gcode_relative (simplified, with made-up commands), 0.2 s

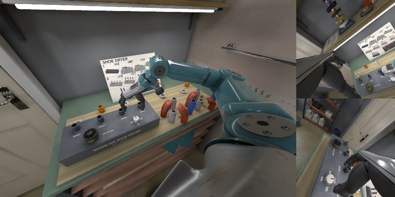R 434 -225 157, -1 2 -100, 65 76 1, 67, tips 15 5 124, 21 87 125, 4 87 125. L 401 -79 548, 0 0 -100, -100 0 0, 96, tips 15 12 123, 21 -106 124, 4 -106 125. Base. Camera 142 -57 493, 57 -51 -64, -67 -74 0

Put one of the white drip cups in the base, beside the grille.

T1 G91 G1 X41.2 Y-10.7 Z5.4 A-0.2 B-0.5 C-0.8 S83.6
T1 M100 (index) 0.5 2.0 0.0
T1 M100 (middle) 0.0 1.1 0.0
